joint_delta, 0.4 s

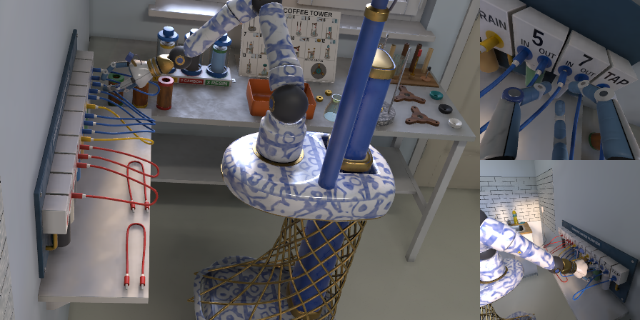R joints 83 50 52 118 -42 -19 82, 585 -264 186, 89 1 -46, -3 -100 -9, 31, tips 0 -24 147, 21 12 147, -20 12 146. Torso joints 563. Base. Camera 508 1518 1253, -17 -79 -59, -98 11 14

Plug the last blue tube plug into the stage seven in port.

R457451488458427613432499t500501500i500500500m500500500 B500500500
